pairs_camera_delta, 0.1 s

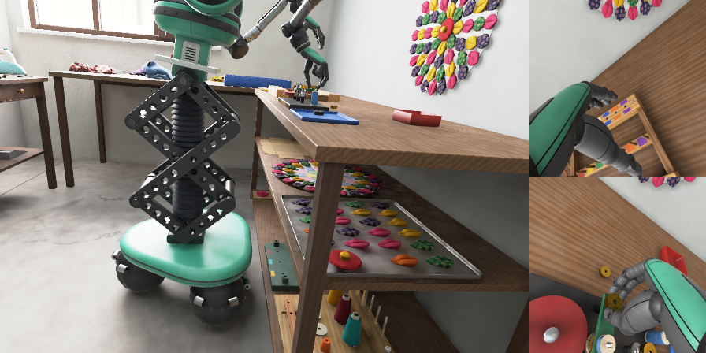R 190 -352 1214, -8 94 32, 99 11 -7, 18, tips 17 30 124, 24 64 125, 6 62 125, -10 43 56, -22 42 51. L 209 -613 1469, -9 95 31, -99 -5 -12, 96, tips 15 12 123, 21 -106 124, 4 -106 125, -13 -107 122, -28 -104 102. Base. Camera 916, 9 -95 -31

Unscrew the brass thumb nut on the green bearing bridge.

R: position x=+1 y=+0 z=-1 rotation rx=+0.0 ry=+0.2 rz=+0.1 grip=-15 thumb thumb_x=+1 thumb_y=+37 thumb_z=-18 index index_x=-4 index_y=-20 index_z=-8 middle middle_x=-1 middle_y=-15 middle_z=-8 ring ring_x=+0 ring_y=+0 ring_z=+0 little little_x=+1 little_y=-1 little_z=+1 | L: position x=+0 y=+0 z=+0 | base forward=+0 left=+0 turn_left=+0.0
